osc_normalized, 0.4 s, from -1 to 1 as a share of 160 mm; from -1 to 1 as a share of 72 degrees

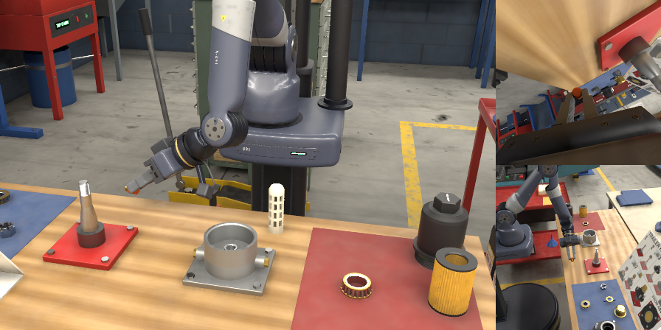R 395 -206 60, -1 -80 -59, 97 -16 20, 18. Base. Camera 1257 191 540, -89 -18 -43, -20 98 0

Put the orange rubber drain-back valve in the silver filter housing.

[0.002, 0.003, 0.168, 0.024, -0.184, -0.124, 1.00, 0.000, 0.000, 0.000]
